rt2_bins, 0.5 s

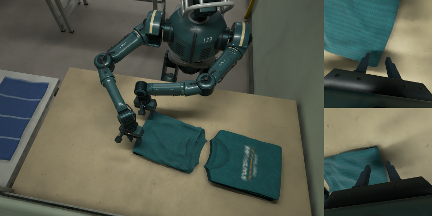R 572 -205 863, 14 15 -98, -15 -97 -17, 44. L 411 -175 865, 12 15 -98, -14 -98 -17, 44. Base. Camera 924 1 1934, -47 -9 -88, -20 98 1

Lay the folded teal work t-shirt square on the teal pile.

0 129 129 120 126 130 132 152 128 128 120 127 130 126 152 128 128 128
